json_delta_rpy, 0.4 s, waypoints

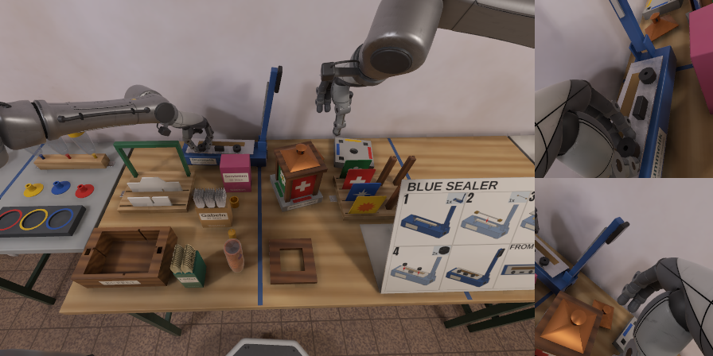R 583 -115 323, 0 0 -100, 98 19 0, 64, tips 12 11 134, 26 91 135, 7 91 136, -11 43 71. L 735 252 82, 0 1 -100, -64 77 0, 19, tips 16 -33 134, 26 -68 135, 6 -68 135, -11 -45 61. Base. Head 2 50. Camera 133 3 655, 64 3 -77, 4 -100 0

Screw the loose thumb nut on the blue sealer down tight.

{"right": {"position": {"x": 0.2, "y": 1.3, "z": 0.1}, "thumb": {"thumb_x": -0.5, "thumb_y": -0.6, "thumb_z": -0.1}, "index": {"index_x": 0.0, "index_y": 0.2, "index_z": 0.0}, "middle": {"middle_x": 0.0, "middle_y": 0.2, "middle_z": 0.0}, "ring": {"ring_x": 0.0, "ring_y": -0.2, "ring_z": -0.6}}, "left": {"position": {"x": 1.2, "y": 0.0, "z": -0.2}, "rotation": {"roll": -0.2, "pitch": 0.2, "yaw": -39.7}, "grip": 0.04, "thumb": {"thumb_x": 0.0, "thumb_y": -13.0, "thumb_z": -3.9}, "index": {"index_x": -2.0, "index_y": 7.0, "index_z": -2.0}, "middle": {"middle_x": 0.0, "middle_y": 5.2, "middle_z": -2.0}, "ring": {"ring_x": 0.0, "ring_y": -2.0, "ring_z": -1.0}}, "base": {"forward": 0.0, "left": 0.1, "turn_left": 0.0}}
